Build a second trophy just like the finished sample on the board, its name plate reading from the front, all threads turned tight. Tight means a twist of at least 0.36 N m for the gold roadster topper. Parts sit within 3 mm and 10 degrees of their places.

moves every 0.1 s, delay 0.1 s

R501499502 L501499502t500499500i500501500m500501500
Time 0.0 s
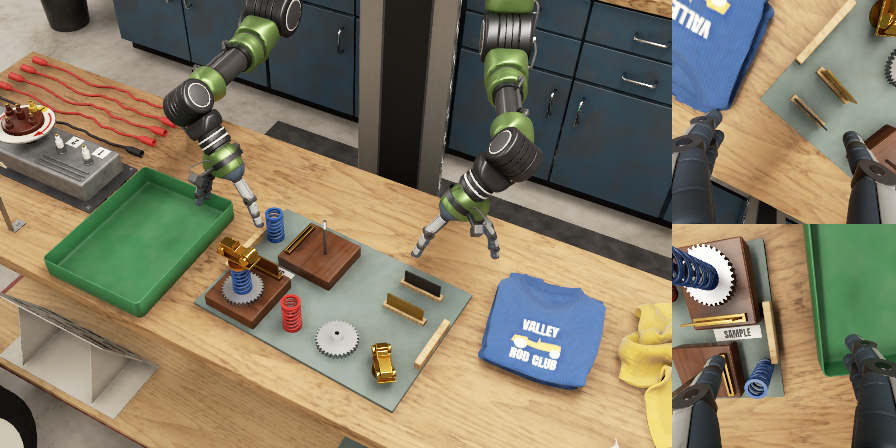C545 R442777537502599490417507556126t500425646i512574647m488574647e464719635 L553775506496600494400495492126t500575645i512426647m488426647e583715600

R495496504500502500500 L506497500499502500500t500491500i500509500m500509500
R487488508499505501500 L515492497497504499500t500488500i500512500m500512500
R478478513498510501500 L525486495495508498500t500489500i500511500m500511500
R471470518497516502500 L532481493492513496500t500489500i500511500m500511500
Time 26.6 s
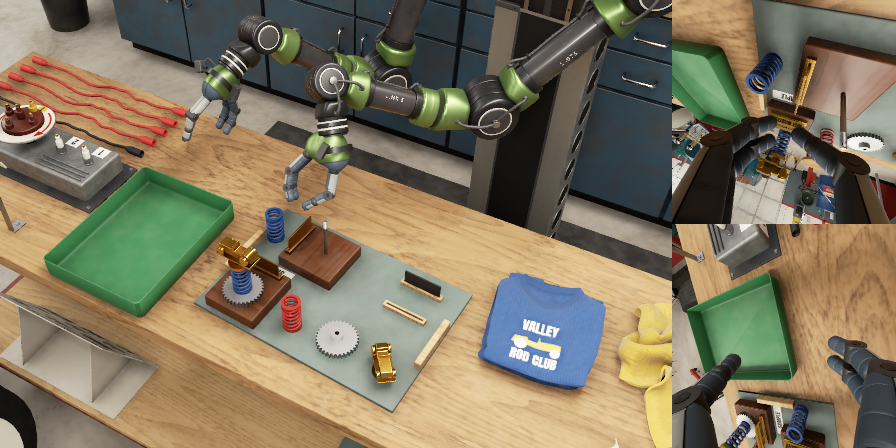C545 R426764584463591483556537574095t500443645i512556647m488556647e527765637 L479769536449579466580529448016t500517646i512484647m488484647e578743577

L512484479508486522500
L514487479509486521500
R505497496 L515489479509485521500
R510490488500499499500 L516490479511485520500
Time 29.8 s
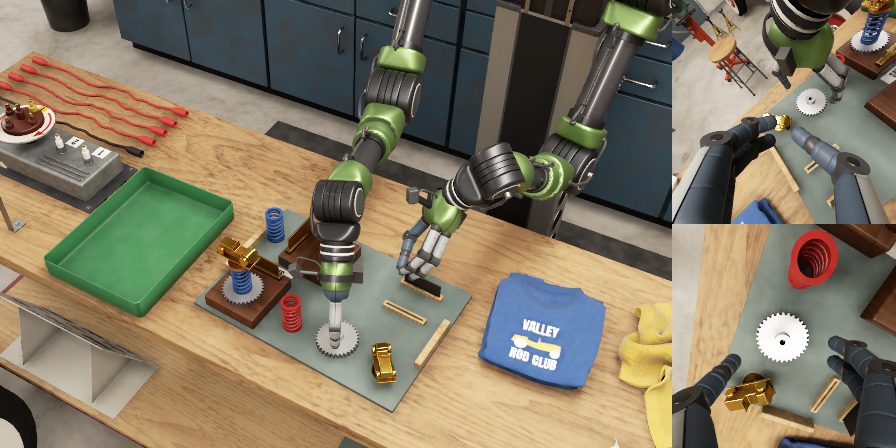C545 R497787475500600500505500600095t500443645i512556647m488556647e527734578 L529760481447571453469536588016t500517646i512484647m488484647e613757551

L526504484516478503500
L526504484515478503500
L526504485515477503500
L527504485514477503500
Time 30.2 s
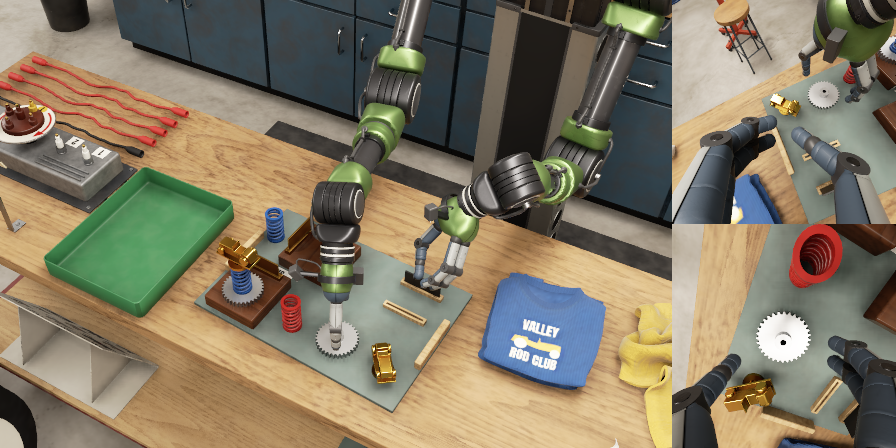C545 R497788475500600500505500600095t500443645i512556647m488556647e527734578 L537761476456578455449519584016t500517646i512484647m488484647e616757549

L529504486514477502500
L532504486513477501500
L536504487513478500500
L541505488513479499500
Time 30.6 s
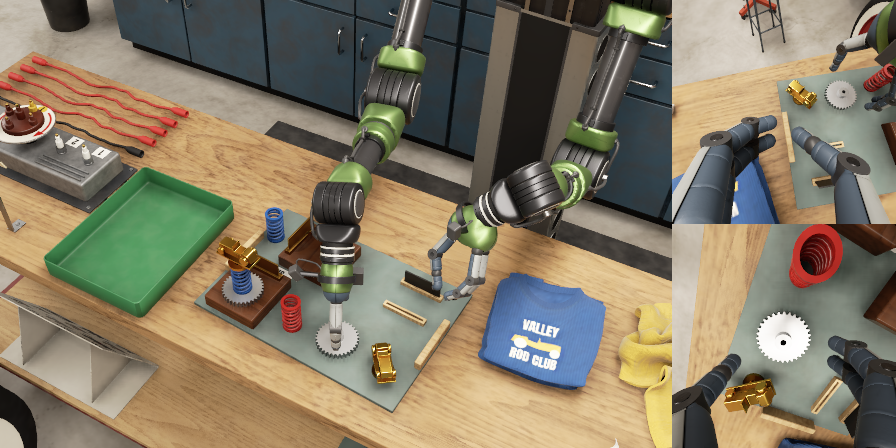C545 R497788475500600500505500600095t500443645i512556647m488556647e527734578 L545762471465583458429506570016t500517646i512484647m488484647e619758548

L541504492512483498500
L537503498510487497500
L527502502507492497500
L516501504
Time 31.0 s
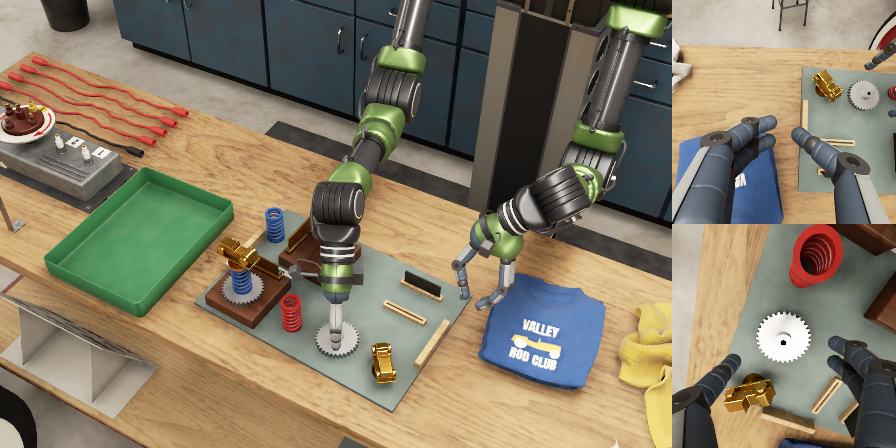C545 R497788475500600500505500600095t500443645i512556647m488556647e527734578 L558764467474589463417499556016t500517646i512484647m488484647e623758547

L507501503502498499500
hold
hold
L501500502
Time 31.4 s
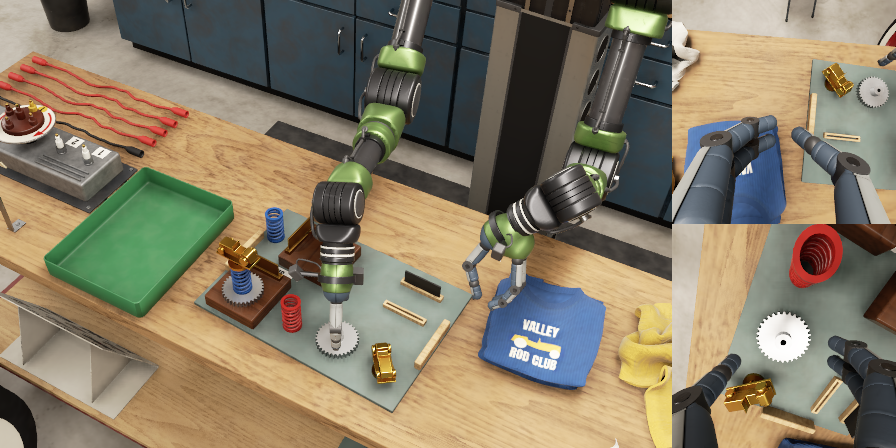C545 R497788475500600500505500600095t500443645i512556647m488556647e527734578 L562764468477591465415498552016t500517646i512484647m488484647e624759547

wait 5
L499501502
hold
hold
L499500502
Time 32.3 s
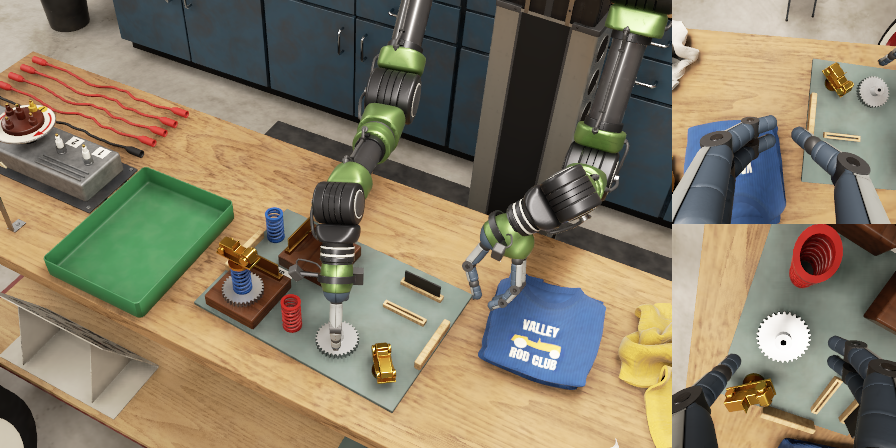C545 R497788475500600500505500600095t500443645i512556647m488556647e527734578 L561764468477591465415498552016t500517646i512484647m488484647e624759548

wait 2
L500500502
hold
R501504503
R501514503
R500522502
R500528502
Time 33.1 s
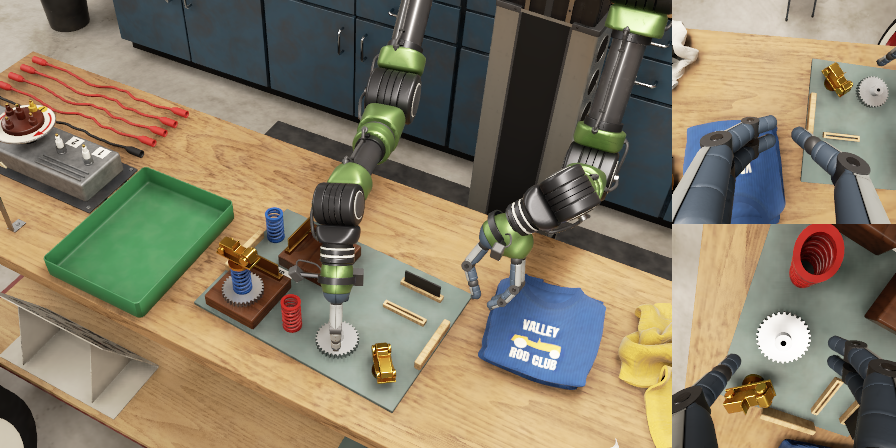C545 R497789475500600500505500600095t500443645i512556647m488556647e527734578 L561764468477591465415498552016t500517646i512484647m488484647e624759548

R500527502499500501500
R500522502
R501513501498500501500
R501504501
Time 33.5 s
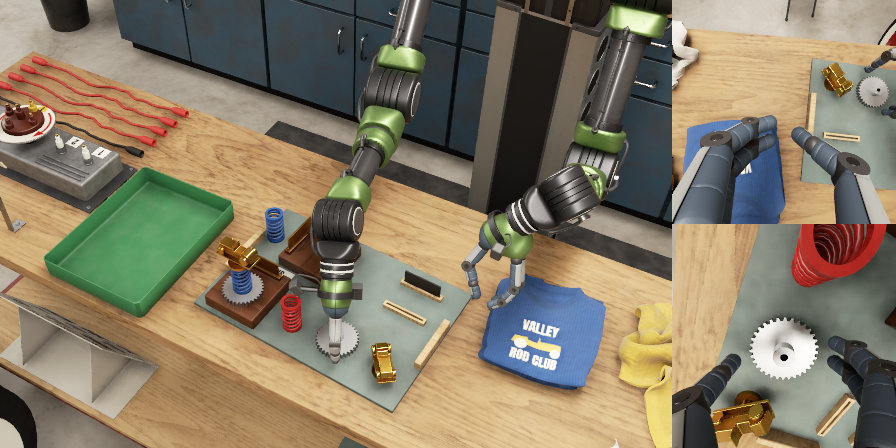C545 R496798475500600501505499600095t500443645i512556647m488556647e527733577 L561764468477591465415498552016t500517646i512484647m488484647e624759548

hold
hold
hold
hold
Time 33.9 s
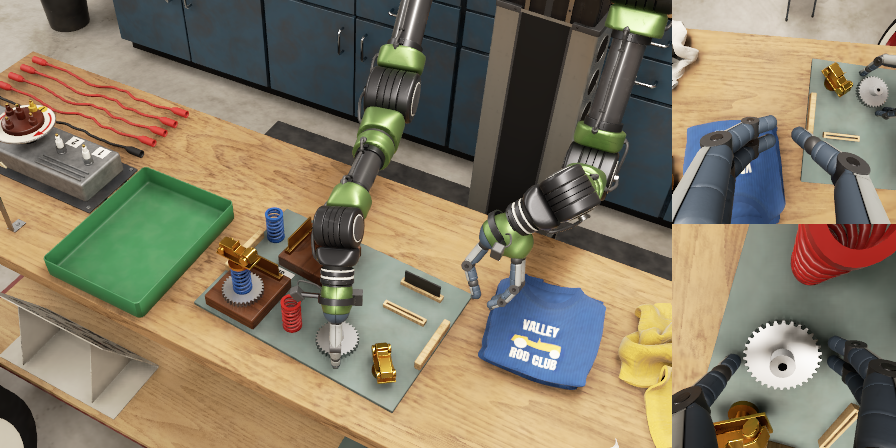C545 R497802475500600501505499600095t500443645i512555647m488555647e527733577 L561764468477591465415498552016t500517646i512484647m488484647e624759548

Ri500501500m500501500
Rt500505500i500495500m500495500
hold
Rt500506500
Rt500506500i500494500m500494500
Rt500506500i500494500m500494500
Rt500506500i500494500m500494500
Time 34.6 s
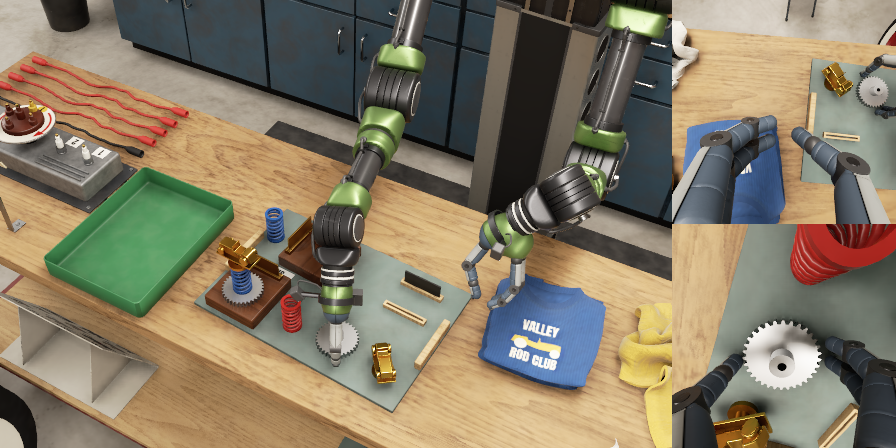C545 R497802475500600501505499600088t500447645i512552646m488552646e527733577 L561764468477591465415498552016t500517646i512484647m488484647e624759548

Rt500506501i500494501m500494501
Rt500507501i500494501m500494501
Rt500501500i500494500m500494500
Rm500495500
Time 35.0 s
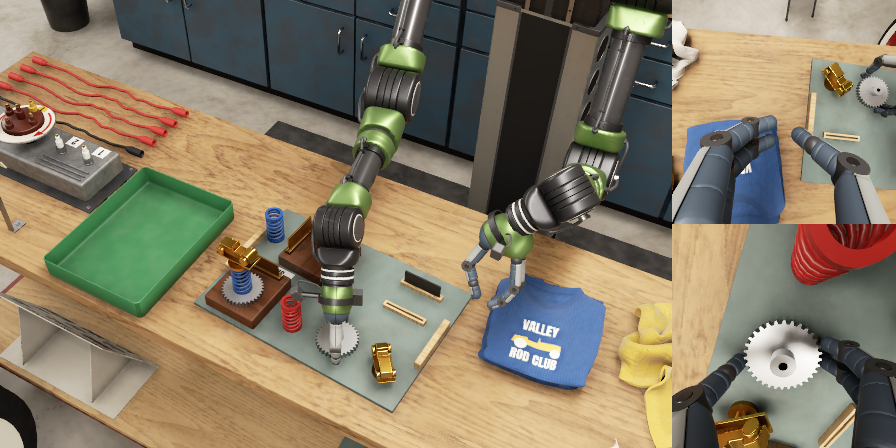C545 R497802475500600501505499600078t500451645i512547647m488547647e527732577 L561764468477591465415498552016t500517646i512484647m488484647e624759548

Rt500504500i500498500m500498500
Rt500515500i500491500m500491500
Rt500526497i500484499m500484499
Rt500528496i500480498m500480498
R500488501t500528495i500477497m500478497
